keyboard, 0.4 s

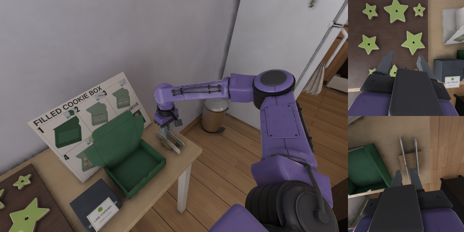R -31 572 492, 0 100 0, 72 0 69, 26. L -491 481 80, -28 88 38, 80 0 61, 66. Base. Head -38 44. Camera 669, 0 69 72, 100 0 0

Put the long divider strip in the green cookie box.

R> f47 w2 q1
